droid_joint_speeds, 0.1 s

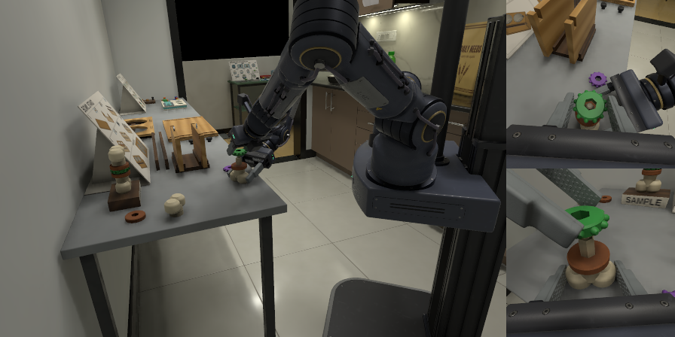R joints -11 65 1 99 112 39 10, 511 122 839, 31 86 -41, 94 -34 0, 69. L joints 49 43 57 123 56 -16 62, 507 125 928, 61 -48 -63, -62 -79 0, 49. Torso joints 504. Base. Camera 138 950 1206, 34 -87 -36, -94 -35 -5

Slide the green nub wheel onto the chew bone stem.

[0.00, 0.00, 0.00, 0.00, 0.00, 0.00, 0.01, 0.46, -0.01, 0.19, -0.02, -0.05, -0.14, -0.09, 0.00, 0.65, -0.001, 0.000, 0.000, 0.00]
